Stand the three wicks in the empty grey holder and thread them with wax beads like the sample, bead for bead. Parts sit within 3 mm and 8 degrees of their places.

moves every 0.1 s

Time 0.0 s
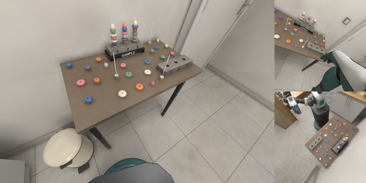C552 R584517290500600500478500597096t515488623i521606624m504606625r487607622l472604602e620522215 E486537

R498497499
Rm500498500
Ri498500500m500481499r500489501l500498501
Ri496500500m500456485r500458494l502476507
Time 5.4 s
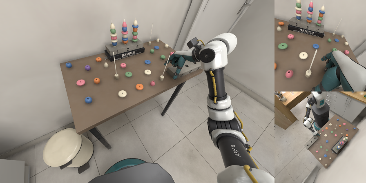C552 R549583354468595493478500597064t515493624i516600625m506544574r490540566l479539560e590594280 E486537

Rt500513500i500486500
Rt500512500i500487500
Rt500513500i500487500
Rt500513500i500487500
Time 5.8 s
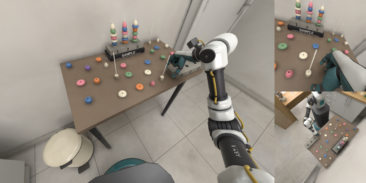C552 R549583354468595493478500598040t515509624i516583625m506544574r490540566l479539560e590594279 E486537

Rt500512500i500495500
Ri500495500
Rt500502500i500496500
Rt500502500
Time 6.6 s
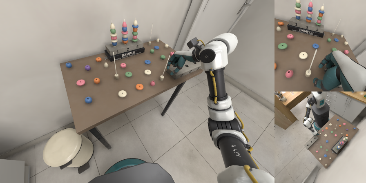C552 R549583354468595493478500598019t515523624i516570625m506544574r490540566l479539559e590594279 E486537

R490507498r500500501l500500501
R484514497t499494501
R483519497
R485520497
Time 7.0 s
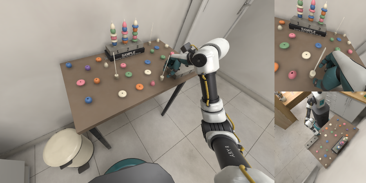C552 R544588353468594493478500598022t515521625i515573626m506544575r490540566l479539560e584599279 E486537

R489517497
R493512498t500504499i500496499
R497506499t501508499i501492499m500500498r500500498l500500499
R498503499t500502500i500497500m500500499r500501500l501500500
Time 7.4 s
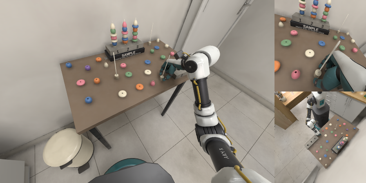C552 R541594353468595493478500598017t515524624i515569625m506544574r490540566l479539560e581604277 E486537

Rt500505499i500495499m500500499r500500499l500500499
Rt499497500i499502500m500500501r500500501l500500501
hold
Rt500497501
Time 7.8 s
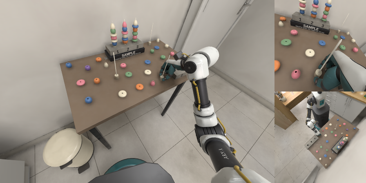C552 R541595353468595493478500598016t515525624i515568625m506543574r490540566l478539560e580604277 E486537

Rt500502501i500498501
Rt500504500i500496500
Rt500506500i500495500
Rt500505500i500494500
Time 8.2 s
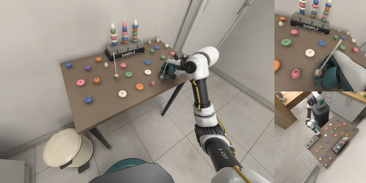C552 R541595353468595493478500598012t515528624i515566625m506544574r490540566l478539560e580604277 E486537

Rt500504500i500495500
Rt500504500i501494500
Rt500503499i500496499l501500499
Rt501507498i501493498m500500498r500500498l501500498
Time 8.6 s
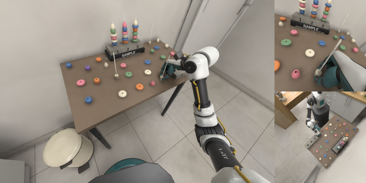C552 R541594353468595493478500598008t515530625i515562626m506544574r490540566l479539560e581604277 E486537

R500498499t501511496i502489496m500500497r500500497l501500497
R500491501m500500497r500500497
R501482503t501512497i502488497m500500497r500500497l501500497
R505475509m500500497r500500497
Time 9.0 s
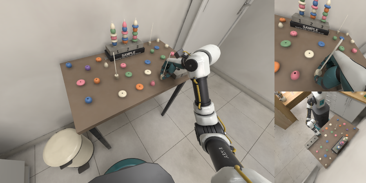C552 R541592354468595493478500598007t515531624i516561625m506544571r490540563l479539557e580603279 E486537

R509474515m500500497r500500497l500500498
R513478520i501488496m500500497r500500497l500500498
R515484522
R519489524m500500497r500501497l500501498
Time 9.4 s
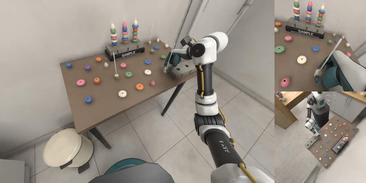C552 R546584361468594493478500598007t515531624i515561626m507544567r490540560l479539554e579596286 E486537

R522491526500501500500
R524492527500502499500t502512497i502489496m500500497l500501498
R523492526
R519494521501502499500m500501498r499501499l500501499
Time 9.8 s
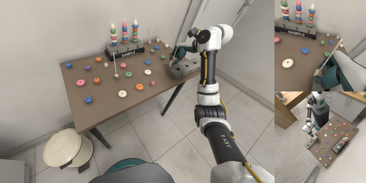C552 R556581372468595492479501598007t515531624i516561625m507544564r491541557l479541552e577589292 E486537

R514497515
R509499508501501500500
R504499504r500501499l500501499
hold
